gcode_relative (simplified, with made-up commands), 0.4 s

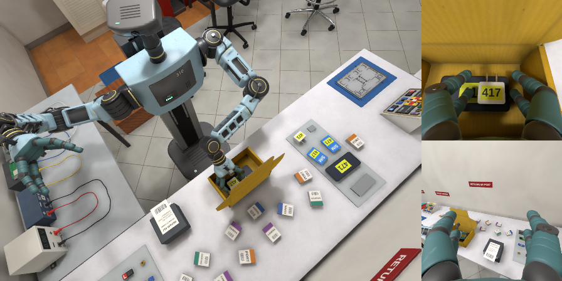R 317 -435 482, 91 37 -19, 37 -93 -5, 112, tips 19 -66 131, 19 66 131, -19 66 131, -19 -66 131. L 542 -43 40, 64 0 -77, 0 -100 0, 65, tips 19 40 131, 19 -41 131, -19 -41 131, -19 41 132. Base. Camera 741 -168 962, -42 17 -89, 59 79 -13

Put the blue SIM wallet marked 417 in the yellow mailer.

T2 G91 G1 X0.0 Y0.0 Z20.3 A0.0 B0.0 C0.0 S63.4
T2 M100 (ring) 0.0 -2.3 -0.9
